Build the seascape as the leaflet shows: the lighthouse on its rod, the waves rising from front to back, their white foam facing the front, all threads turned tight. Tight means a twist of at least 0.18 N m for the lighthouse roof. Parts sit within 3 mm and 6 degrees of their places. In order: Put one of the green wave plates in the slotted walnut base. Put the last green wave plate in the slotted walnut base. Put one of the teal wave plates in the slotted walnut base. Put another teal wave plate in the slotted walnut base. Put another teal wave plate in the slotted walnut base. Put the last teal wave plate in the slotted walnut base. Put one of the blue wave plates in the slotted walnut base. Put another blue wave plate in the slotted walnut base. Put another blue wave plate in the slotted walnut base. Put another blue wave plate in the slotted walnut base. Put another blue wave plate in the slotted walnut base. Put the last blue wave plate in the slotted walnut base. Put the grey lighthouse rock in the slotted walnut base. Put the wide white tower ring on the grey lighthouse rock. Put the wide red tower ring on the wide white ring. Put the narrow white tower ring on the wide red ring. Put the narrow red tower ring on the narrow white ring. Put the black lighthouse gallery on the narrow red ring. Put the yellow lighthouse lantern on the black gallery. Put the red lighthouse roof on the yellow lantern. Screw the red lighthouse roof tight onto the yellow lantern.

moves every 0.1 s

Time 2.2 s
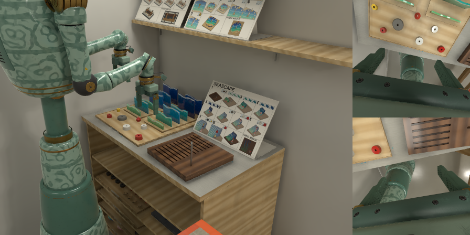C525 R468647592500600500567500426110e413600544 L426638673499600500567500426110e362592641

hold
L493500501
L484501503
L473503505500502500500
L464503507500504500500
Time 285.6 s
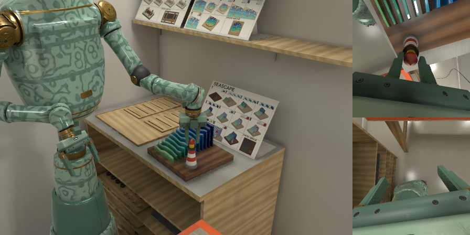C525 R416671508542587473446500416110e321617531 L517670556500600500599500510033e460610599

L501500500500556499500
L501500501500556499500
L501500501500556499500
L501500501500556499500
L501500501500556499500
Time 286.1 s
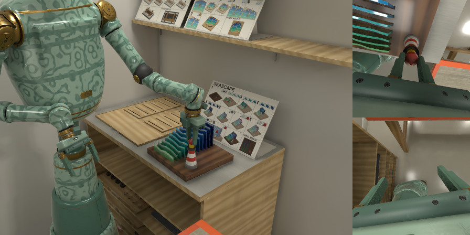C525 R416671508542587473446500416110e321617531 L517670556499600500553501415028e464608603

L501500501500556500500
L501500501500556500500
L501500501499556500500
L501500501499556500500
L501500501499556500500
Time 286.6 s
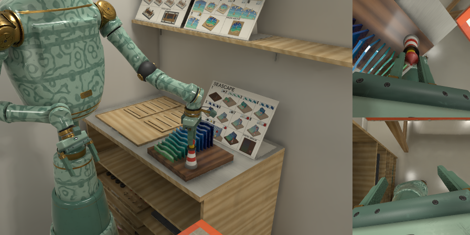C525 R416671508542587473446500416110e321617531 L517670556499600500454500411028e468606607

L501500501499556500500
L501500501500556500500
L501500501500556500500
L501500501500556500500
L501500501500555500500
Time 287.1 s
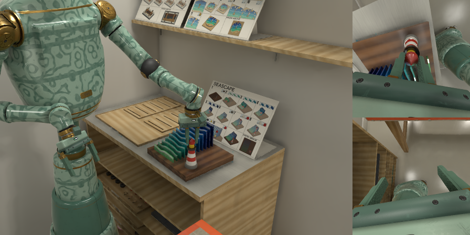C525 R416671508542587473446500416110e321617531 L517670556499600500400500493028e471604610

L501500501500556500500
L501500501500556500500
L501500501500556500500
L501500501500556500500
L501500501500556500500
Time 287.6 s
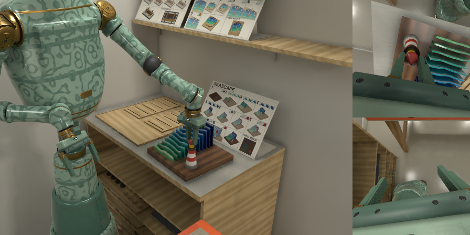C525 R416671508542587473446500416110e321617531 L517671556499600500443499582028e474601611

L501500501500556500500
L501500501499556500500
L501500501499556500500
L501500501499556500500
L501500501499556500500
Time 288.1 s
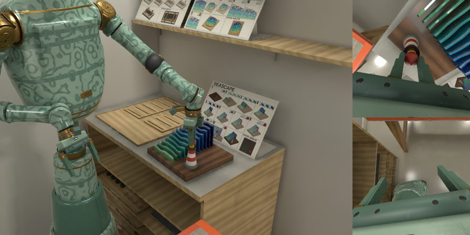C525 R416671508542587473446500416110e321617531 L517671556499600500541500591028e476599612

L501500501499556500500e507493504
L501500501499555500500
L501500501500552500500
L501500501500533500500
L501500501500513500500
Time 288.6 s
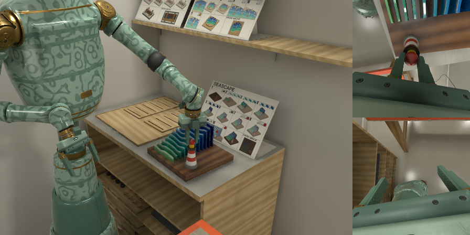C525 R416671508542587473446500416110e321617531 L517671555499600500597500525028e478597613

hold
hold
L501500501500499500510
L501500501500499500509
hold
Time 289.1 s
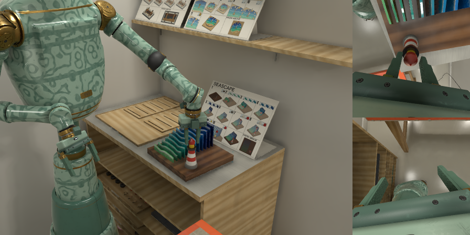C525 R416671508542587473446500416110e321617531 L517671556500600500597500523037e478597613

hold
L500500500500496500500
L500500500500477500500
L500500500500456500500
L499499500500446500500
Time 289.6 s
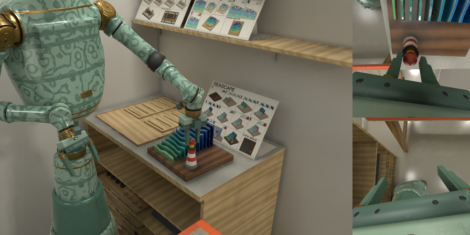C525 R416671508542587473446500416110e321617531 L517671556499600500585500553037e478597613

L499499500500444500500
L499500500500444500500
L500500500500444500500
L500500500500444500500
L500500501500444500500
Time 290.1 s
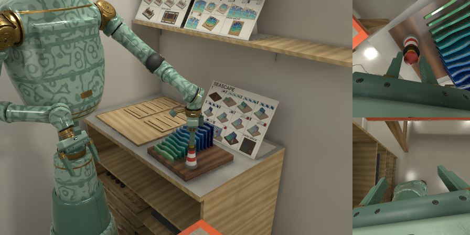C525 R416671508542587473446500416110e321617531 L517671556499600500498500600037e476599612

L500500501500444500500
L500499500500443500500
L500499500500443500500
L499500500500444500500
L499500500500444500500
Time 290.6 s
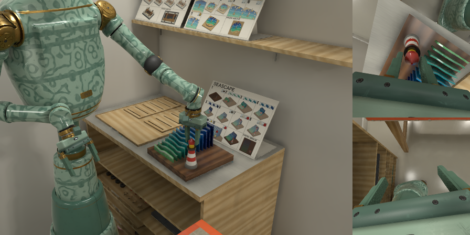C525 R416671508542587473446500416110e321617531 L517671556500600500413500549037e474601612

L500500500500444501500
L500499500500444501500
L499500500500444500500e498503498
L499500500500444500500
L500500500500444500500
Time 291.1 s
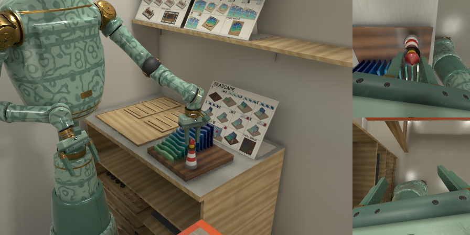C525 R416671508542587473446500416110e321617531 L517671556500600500413500450037e472603611

L500499500500444500500
L499499500500448501500
L499500500500467500500
L500500500500487500500
hold
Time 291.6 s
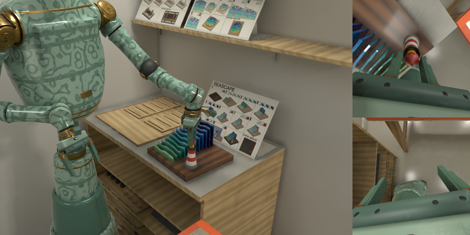C525 R416671508542587473446500416110e321617531 L517671556500600500467500406037e470605609

hold
L499500500500522500463
L499500500500543500500
L501500501500551499500
L501500501500551499500
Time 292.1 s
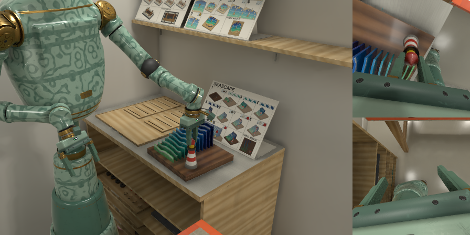C525 R416671508542587473446500416110e321617531 L517671556499600499426499432028e471604610

L501500501501551499500
L501500502501552499500
L501500502500552499500
L501500502500550499500
L501500502500541499500
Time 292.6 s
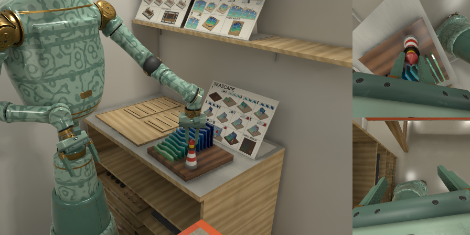C525 R416671508542587473446500416110e321617531 L517671556499600500402499520028e474602611

L501500502500532499500
L501500502500528499500
L501500502500525499500
L502500502500519499500
L502500502500513499500
